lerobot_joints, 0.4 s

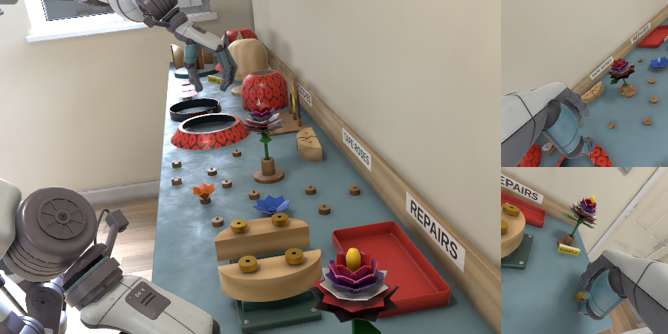R joints 109 85 -127 103 -152 37 -95, 589 -633 37, 6 -4 -100, 90 -44 7, 24, tips 21 36 153, 34 80 155, 9 80 154. L joints 88 68 -83 129 45 -66 61, 598 237 194, 0 0 -100, -99 14 0, 47, tips 21 -24 153, 34 -92 155, 9 -92 155. Torso joints 516. Base. Camera 691 -1054 503, -1 92 -40, 99 -3 -10
{"right_j1.pos": 109.0, "right_j2.pos": 85.0, "right_j3.pos": -127.0, "right_j4.pos": 102.8, "right_j5.pos": -151.8, "right_j6.pos": 37.2, "right_j7.pos": -95.1, "right_grip.pos": 20, "right_thumb_x.pos": 21.3, "right_thumb_y.pos": 35.8, "right_thumb_z.pos": 153.1, "right_index_x.pos": 33.7, "right_index_y.pos": 80.3, "right_index_z.pos": 155.0, "right_middle_x.pos": 9.1, "right_middle_y.pos": 80.0, "right_middle_z.pos": 154.4, "left_j1.pos": 87.5, "left_j2.pos": 68.0, "left_j3.pos": -82.8, "left_j4.pos": 129.1, "left_j5.pos": 44.8, "left_j6.pos": -65.5, "left_j7.pos": 61.4, "left_grip.pos": 40, "left_thumb_x.pos": 21.2, "left_thumb_y.pos": -24.2, "left_thumb_z.pos": 153.1, "left_index_x.pos": 33.7, "left_index_y.pos": -91.9, "left_index_z.pos": 154.8, "left_middle_x.pos": 9.1, "left_middle_y.pos": -92.1, "left_middle_z.pos": 154.9, "t1.pos": 516.1, "forward.pos": 0.0, "left.pos": 0.0, "turn_left.pos": 0.0}

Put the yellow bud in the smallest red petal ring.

{"right_j1.pos": 107.8, "right_j2.pos": 84.3, "right_j3.pos": -127.1, "right_j4.pos": 102.2, "right_j5.pos": -153.4, "right_j6.pos": 36.7, "right_j7.pos": -93.0, "right_grip.pos": 20, "right_thumb_x.pos": 21.6, "right_thumb_y.pos": 36.1, "right_thumb_z.pos": 153.1, "right_index_x.pos": 33.7, "right_index_y.pos": 80.3, "right_index_z.pos": 155.0, "right_middle_x.pos": 9.1, "right_middle_y.pos": 79.9, "right_middle_z.pos": 154.4, "left_j1.pos": 87.5, "left_j2.pos": 68.0, "left_j3.pos": -82.8, "left_j4.pos": 129.1, "left_j5.pos": 44.8, "left_j6.pos": -65.5, "left_j7.pos": 61.4, "left_grip.pos": 40, "left_thumb_x.pos": 21.5, "left_thumb_y.pos": -23.8, "left_thumb_z.pos": 153.1, "left_index_x.pos": 33.7, "left_index_y.pos": -91.9, "left_index_z.pos": 154.8, "left_middle_x.pos": 9.0, "left_middle_y.pos": -92.1, "left_middle_z.pos": 154.8, "t1.pos": 516.1, "forward.pos": 0.0, "left.pos": 0.1, "turn_left.pos": 0.0}
